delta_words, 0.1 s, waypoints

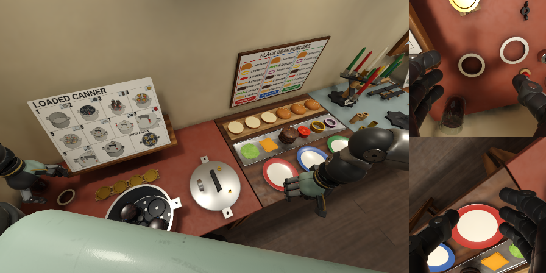R 341 585 176, 0 100 1, -98 0 22, 45, tips 0 -30 145, 23 32 147, 0 32 147, -23 33 147. L -573 583 206, -2 100 0, -3 0 -100, 81, tips 0 50 145, 23 -49 147, 0 -48 147, -23 -48 147. Base. Camera 1594, 0 80 60, 100 0 0

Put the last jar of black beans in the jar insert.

R right 1 tipaway 0 close 1t500500500i500500500m500500499r500501500 L left 88 down 9 away 4 cw 2 tipright 1 open 1t500500500i500500500m500500500r500500500 B500500500
